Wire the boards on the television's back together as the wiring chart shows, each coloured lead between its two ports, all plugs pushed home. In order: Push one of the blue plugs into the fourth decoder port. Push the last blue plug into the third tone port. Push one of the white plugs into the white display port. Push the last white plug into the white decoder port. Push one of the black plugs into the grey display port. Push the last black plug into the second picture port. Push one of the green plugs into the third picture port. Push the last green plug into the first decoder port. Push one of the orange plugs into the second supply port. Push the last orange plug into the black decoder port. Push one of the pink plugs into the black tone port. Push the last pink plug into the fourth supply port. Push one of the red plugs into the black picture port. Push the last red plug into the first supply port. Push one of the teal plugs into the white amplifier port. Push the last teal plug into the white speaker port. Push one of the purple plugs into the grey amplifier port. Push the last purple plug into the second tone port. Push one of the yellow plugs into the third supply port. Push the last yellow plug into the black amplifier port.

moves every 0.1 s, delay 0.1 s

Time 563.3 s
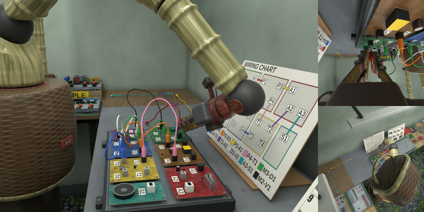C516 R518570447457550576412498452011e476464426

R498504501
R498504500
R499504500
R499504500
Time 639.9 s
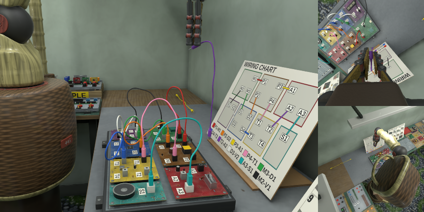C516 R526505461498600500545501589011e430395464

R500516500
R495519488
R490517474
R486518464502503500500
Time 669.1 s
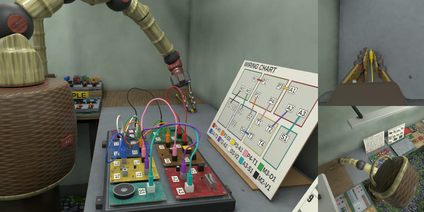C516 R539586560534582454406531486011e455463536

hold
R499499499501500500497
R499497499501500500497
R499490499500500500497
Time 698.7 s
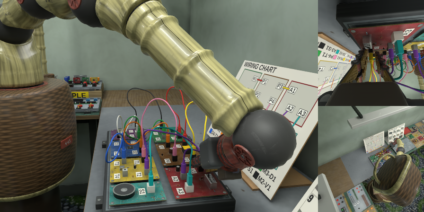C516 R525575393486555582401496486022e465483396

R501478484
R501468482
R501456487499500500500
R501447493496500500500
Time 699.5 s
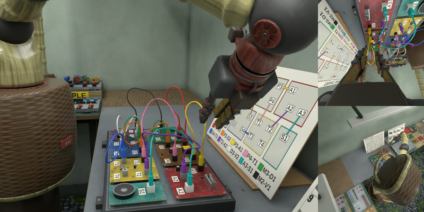C516 R527540385488569572401496486022e460458398

R499452503483500497540
R499460502487500498540
R499470502492500499540
R500478501495500499540
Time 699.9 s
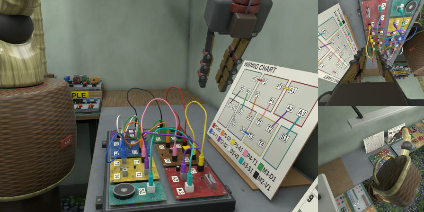C516 R526522386491584554401497487031e453433410

R500488501498500499535
hold
hold
hold
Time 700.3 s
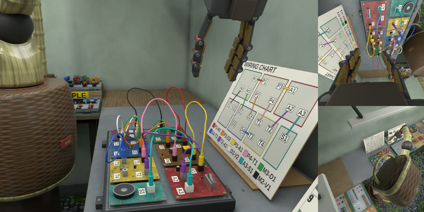C516 R527518386492585551401498487066e451429412

hold
hold
hold
hold
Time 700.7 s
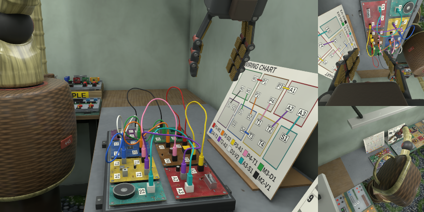C516 R526518386492585551401498487070e451429412

hold
hold
hold
hold
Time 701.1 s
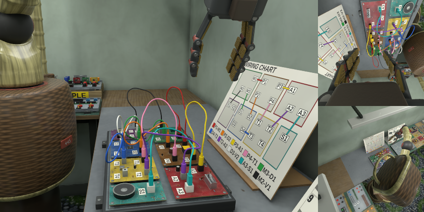C516 R526518386492585551401498487070e451429412

done
